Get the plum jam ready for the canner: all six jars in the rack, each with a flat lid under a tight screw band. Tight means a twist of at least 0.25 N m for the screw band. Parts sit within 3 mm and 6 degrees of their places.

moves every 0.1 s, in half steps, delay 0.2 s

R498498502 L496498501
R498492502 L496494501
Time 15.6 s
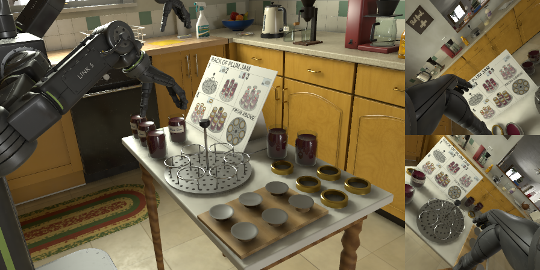C523 R470564452500600500584500554081t513490603i518589604m503590605r489590602l476588586e409552387 L475526551500600500416500445081t513510603i518411604m503410605r489410602l476412586e384484568

R498480500e500482500 L496480499e502484498
R496462499e500464500 L496462499e502466498
R496444499e502448500 L496442499e502450496
R496432501e504442501 L496432499e502444496
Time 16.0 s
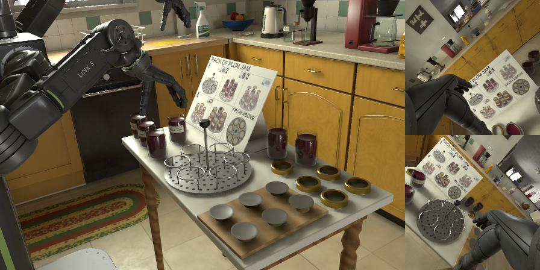C523 R470562452499600500584501554081t513490603i518589604m503590605r489590602l476588586e409552387 L474525551500600500416500445081t513510603i518411604m503410605r489410602l476412586e384484568

R496432501e504440501 L496432501e502442496
R498434502e504440501 L498436502e502442498
R498438500e500440500 L498438502e502442498
R498444500e498442500 L498444502e502442500
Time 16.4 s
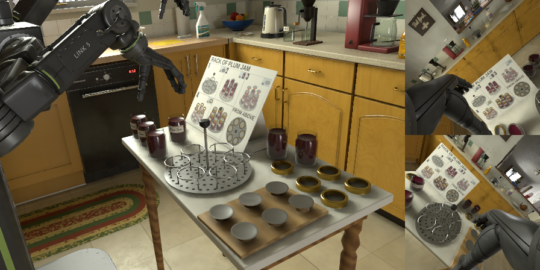C523 R470553452500600500584500554081t513490603i518589604m503590605r489590602l476588586e409543387 L474515551500600500416500445081t513510603i518411604m503410605r489410602l476412586e384476567

R496458499e492448499 L496458501e502448500
hold
hold
R498494502
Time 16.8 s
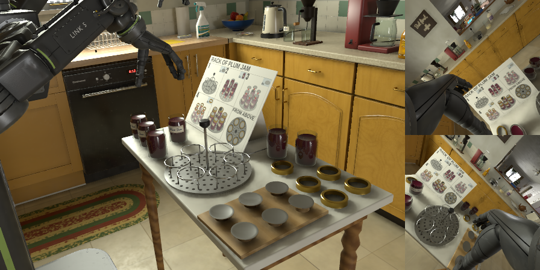C523 R470545452499600500584501554081t513490603i518589604m503590605r489590602l476588586e409534387 L475507551500600500416500445081t513510603i518411604m503410605r489410602l476412586e384467567

hold
hold
hold
hold
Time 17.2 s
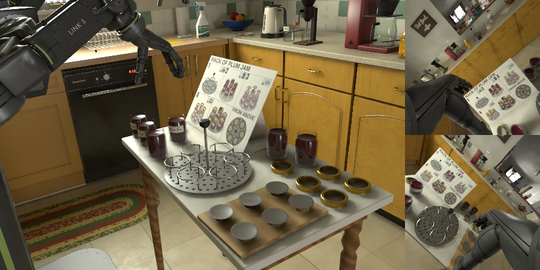C523 R470544452499600500584501554081t513490603i518589604m503590605r489590602l476588586e408532387 L475507551500600500416500445081t513510603i518411604m503410605r489410602l476412586e384465568

B500498501
B501492506
B504481513
B506471519
B508461525
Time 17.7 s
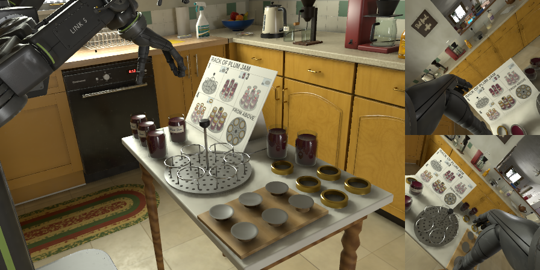C523 R471543452500600500583500555081t513490603i518589604m503590605r489590602l476588586e410532386 L474506552500600500417500444081t513510603i518411604m503410605r489410602l476412586e384465567

L505500493 B509454530
B510448535
B511445537
B512443538
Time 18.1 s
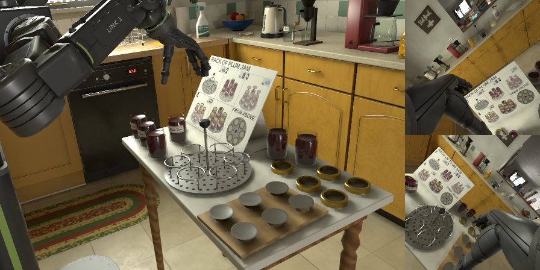C523 R487544449499600500579500562081t513490603i518589604m503590605r489590602l476588586e428532380 L483507548500600500421500438081t513510603i518411604m503410605r489410602l476412586e390465558

B512443538
B511446536
B510451533
B509458528
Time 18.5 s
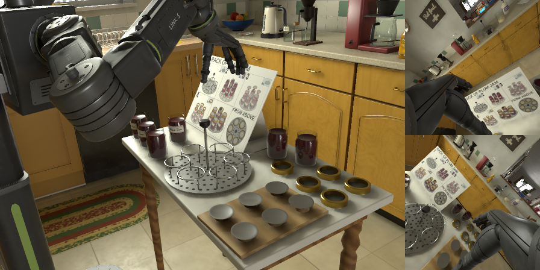C523 R509544448499600500572500570081t513490603i518589604m503590605r489590602l476588586e458532372 L494507546500600500429500430081t513510603i518411604m503410605r489410602l476412586e400465546

B507466523
B504475517
B502486510
hold
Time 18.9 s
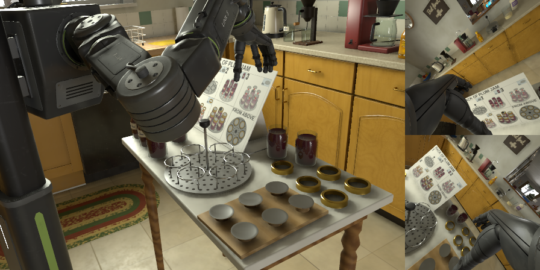C523 R524544449499600500566501575081t513490603i518589604m503590605r489590602l476588586e481532369 L502507545500600500434500425081t513510603i518411604m503410605r489410602l476412586e408465537

hold
hold
hold
hold
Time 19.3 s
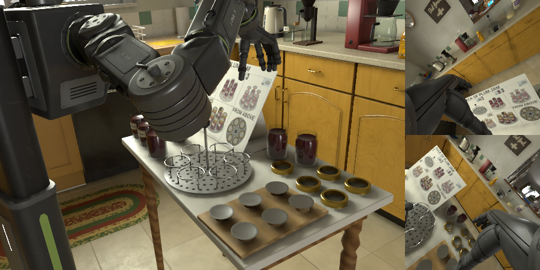C523 R525544449500600500565500576081t513490603i518589604m503590605r489590602l476588586e486532369 L502506546500600500435500424081t513510603i518411604m503410605r489410602l476412586e410464536

hold
hold
hold
hold
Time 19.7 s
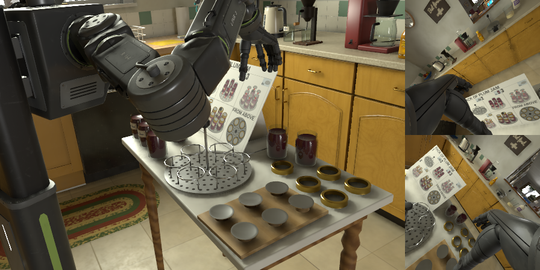C523 R526544449499600500565500576081t513490603i518589604m503590605r489590602l476588586e485532369 L502507545500600500435500424081t513510603i518411604m503410605r489410602l476412586e410465535

L498502499498500499500
L502508495493496497500
L507520490484492493500
L511532485473486486500
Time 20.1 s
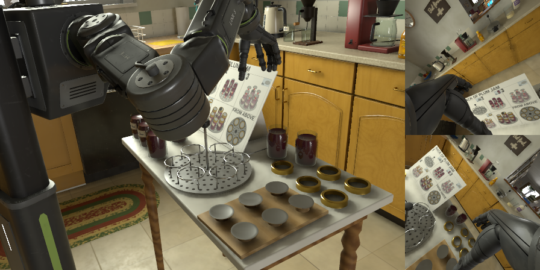C523 R526544449500600500565500576081t513490603i518589604m503590605r489590602l476588586e485532369 L502507545500600500435500424081t513510603i518411604m503410605r489410602l476412586e410465535

L515546480462480481500
L518558473449474477500
L522566464434466475500
L525574458422456474500e506552560
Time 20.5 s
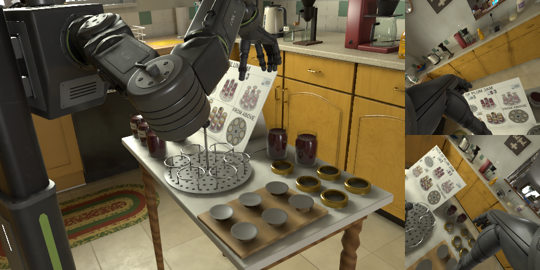C523 R526544449499600500565500576081t513490603i518589604m503590605r489590602l476588586e485532369 L505512543508599486441493420081t513510603i518411604m503410605r489410602l476412586e411467538

L525578452408446475500e506562566
L523578449396436478500e503570571
L520576445383426483500e499578572
L515572446371418489500e496588575
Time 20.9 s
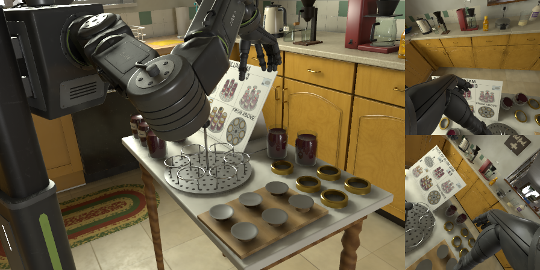C523 R526544449499600500565500576081t513490603i518589604m503590605r489590602l476588586e485532369 L510523535528583452457466416081t513510603i518411604m503410605r489410602l476412586e411473546

L509570449358408499500e490598577
L504566456349402510500e487608575
L496564465337398522500e479616574
L487562475330396534500e472622569
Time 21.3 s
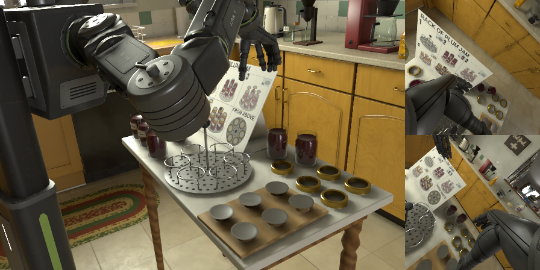C523 R526544449499600500565500576081t513490603i518589604m503590605r489590602l476588586e485532369 L514533526560538429486418445081t513510603i518411604m503410605r489410602l476412586e411485557

L478562486320396545500e464626563
L467564494314398556500e455634557
L461566500309402562500e450636548
L452568505305408569500e441642540
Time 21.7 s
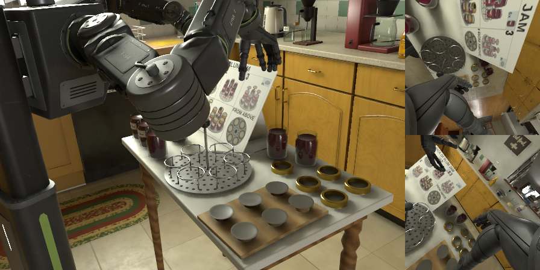C523 R526544449499600500565500576081t513490603i518589604m503590605r489590602l476588586e485532369 L514541523591496460510406531081t513510603i518411604m503410605r489410602l476412586e407502567

L445570511302414572500
L438568512300420571500
L433566514299424569500e422626514
L429566517302430563500e417622505
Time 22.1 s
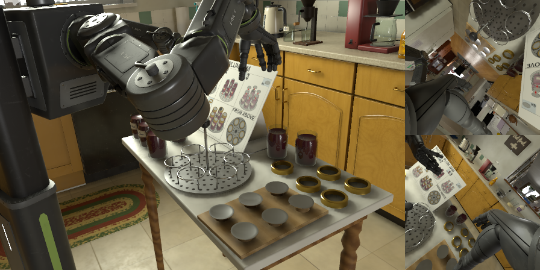C523 R526544449499600500565500576081t513490603i518589604m503590605r489590602l476588586e485532369 L508552525599515508495483598081t513510603i518411604m503410605r490410602l476412586e399522574

L427562518306432559500e416612498
L425558522312436550500e413604490
L424554523321438544500e415592484
L425552526331440537500e417580481
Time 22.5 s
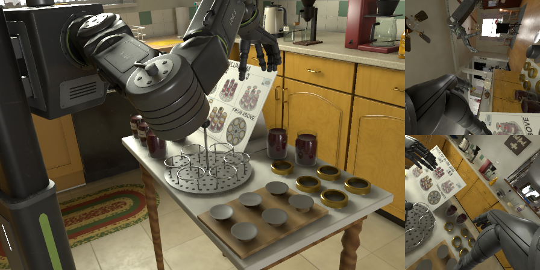C523 R526544449499600500565500576081t513490603i518589604m503590605r489590602l476588586e485532369 L497564528582556504452566558081t513510603i518411604m503410605r490410602l476412586e387540576

L426550529342442531500e419568480
L430548530353444525500e425558478
L432544531369446519500e429548477
L435540528384448515500e437540479
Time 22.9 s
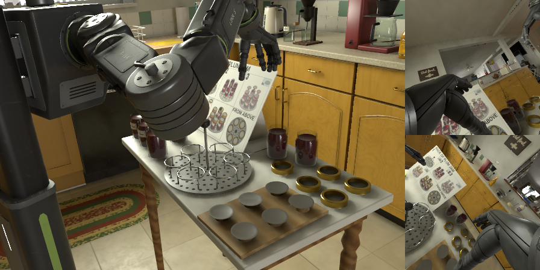C523 R526544449499600500565500576081t513490603i518589604m503590605r489590602l476588586e485532369 L486572530574561473433569472081t513510603i518411604m503410605r490410602l476412586e374553573

L439536525399452512500e443532479
L446532524415456509500e451526483
L452528520430464506500e459518484
L460522515446470504500e468514488
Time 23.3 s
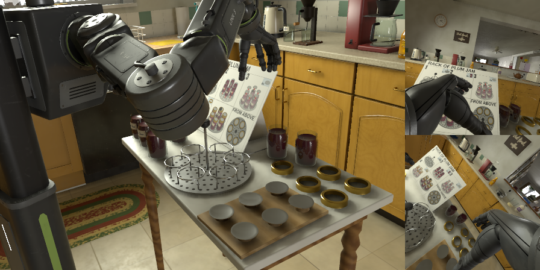C523 R526544449499600500565500576081t513490603i518589604m503590605r489590602l476588586e485532369 L476578534579545459444529423081t513510603i518411604m503410605r490410602l476412586e364560570

L471516511461478505500e477508492
L482510507477486503500e487506494
hold
hold
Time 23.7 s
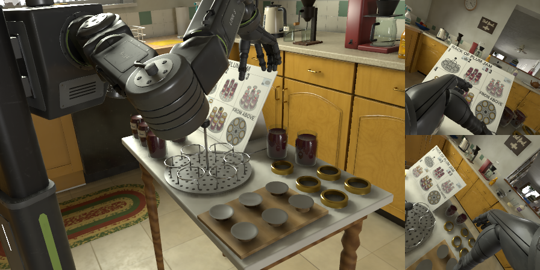C523 R526544449499600500565500576081t513490603i518589604m503590605r489590602l476588586e485532369 L471581537585535460457503410081t513510603i518411604m503410605r490410602l476412586e358562568

L496500500
L496500500498500499500
hold
hold
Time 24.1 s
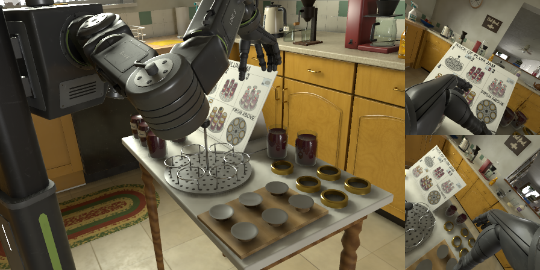C523 R526544449499600500565500576081t513490603i518589604m503590605r489590602l476588586e485532369 L470581537585535461459500409081t513510603i518411604m503410605r490410602l476412586e357563567

R510520526500496500500t500503501i500497501m500496500r500496500l500497501e524508515 L496506498498486495500e499538473
R525540557500492500500t500511503i500495502m500497501e549512533 L495512496497470488500e498576440
R542566593500484500500t500502501i500498501m500498500r500499500l500499500e578510552 L497520492495450481500e497620392
R552580619500476500500t500509502i500495501m500497500r500499500l500500501e591500566 L495524491495436476500e501640354
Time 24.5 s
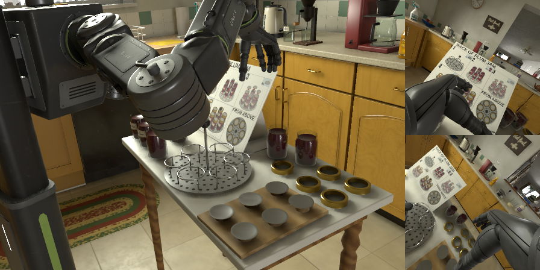C523 R526545451499600500564501576081t513491604i518587605m503588605r490587602l476586587e486532369 L470582537587533463461500408081t513510603i518411604m503410605r490410602l476412586e357563567

R556590632501470498500t501521502i500488502m500493500e598476576 L494524493495436476500e504630342
R557594639501466498500t500497500i500501500m500499500r500499500e599446583 L492522494496444479500e505602354
R556594641502464496500m500502500 L493516497498460486500e505564395
R556596641502464496500
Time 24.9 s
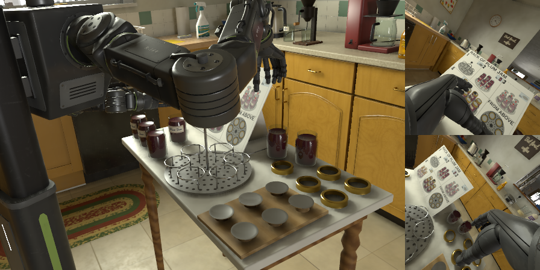C523 R534557469498600499555502584061t513507607i518578607m503582606r490586602l476585587e499532378 L470585537597522490489501401081t513510603i518411604m503410605r490410602l476412586e357582549

R554598640502464496500e591374645 L496504500
R554600640503464497500e581374678
R554600635503468497500e566398697
R552596626504474495500e550448695
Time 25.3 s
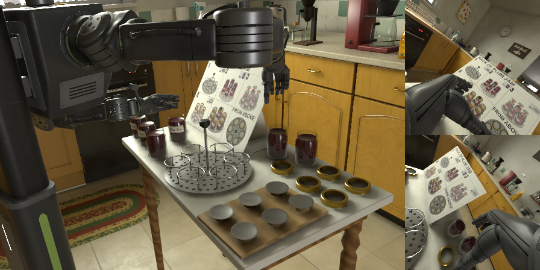C523 R543573491498600499537502593079t513494604i518585606m503586606r490586602l476585587e514517395 L470586537598518503503500400081t513510603i518411604m503410605r490410602l476412586e358590537

R544584604503480493500e533488663
R530572581504486495500e519506631
R516560553504490495500e508502602
R509550530e501496581
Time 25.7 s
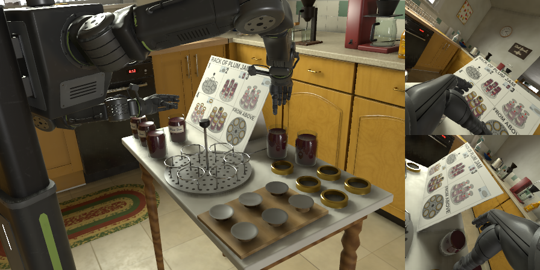C523 R550587509498600499522502597079t512493604i518585606m503586606r490586602l476585587e523505424 L470586537598518503503500400081t513510603i518411604m503410605r490410602l476412586e358590536

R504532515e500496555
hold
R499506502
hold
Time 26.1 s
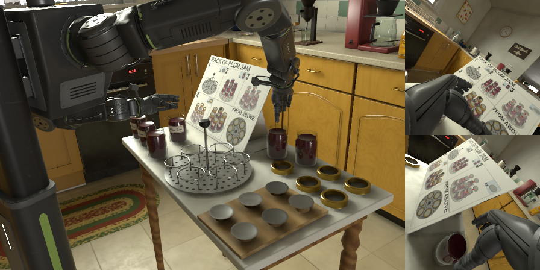C523 R552595514499600500519500598080t512493604i518585606m503586606r490586602l476585587e524505438 L470586537598517503503500400081t513510603i518411604m503410605r490410602l476412586e358590536

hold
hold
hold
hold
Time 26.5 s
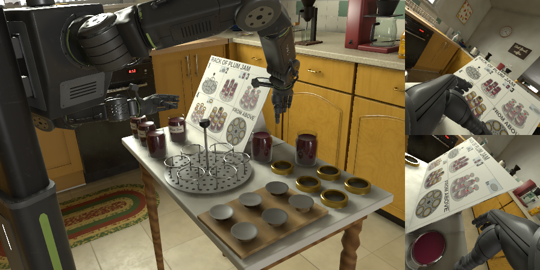C523 R552595514500600500519500598080t512493604i518585606m503586606r490586602l476585587e524505439 L470586537598517503503500400081t513510603i518411604m503410605r490410602l476412586e358590536

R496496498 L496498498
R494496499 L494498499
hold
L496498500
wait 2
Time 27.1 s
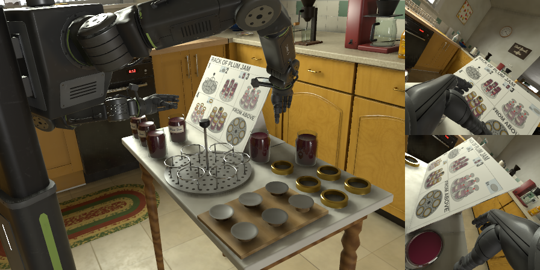C523 R552595514500600500519500598080t512493604i518585606m503586606r490586602l476585587e523505439 L469586537598518503503500400081t513510603i518411604m503410605r490410602l476412586e358590536

R500496496
R505488483498500499500
R514472458
R524456425496502498500e495486428
R531444391494504499500e489490390
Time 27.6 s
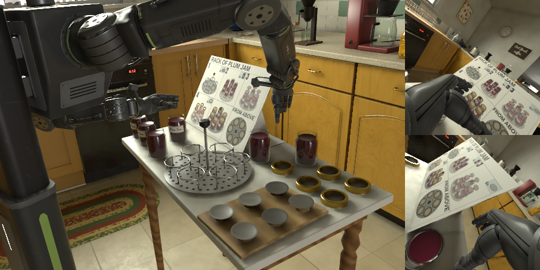C523 R552594513500600500519500598080t513493604i518585606m503586606r490586602l476585587e523505438 L469586537598517503503500400081t513510603i518411604m503410605r490410602l476412586e358590536

R527438363493504501500e479500360
R518442346492504503500e467522337
R497456343493504506500e454552327
R478476357e444586333
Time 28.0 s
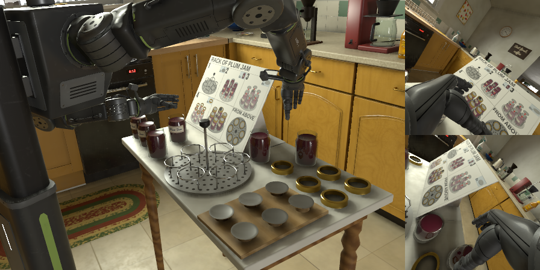C523 R557586497500600498521502598080t512493604i518585606m503586606r490586602l476585587e522502424 L469586537598517503503500400081t513510603i518411604m503410605r490410602l476412586e357590536

R459496386498502505500
R446512424498498505500
R439520464501496503500e448660434
R438520501502496501500e454660466
